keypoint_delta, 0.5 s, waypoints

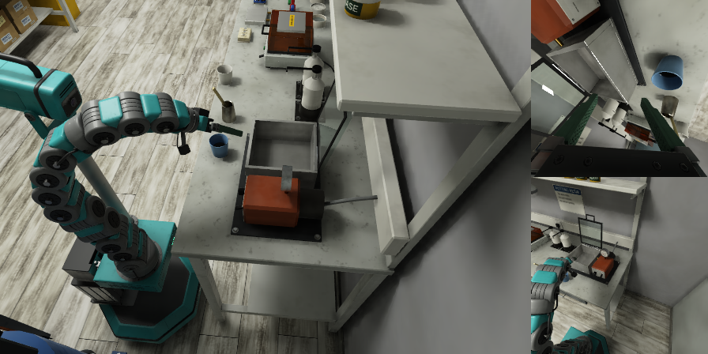R -105 701 703, 64 66 40, -74 39 55, 80. Camera 1715, 1 80 60, 100 -1 0

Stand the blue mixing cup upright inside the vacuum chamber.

R454541502448562525436486535
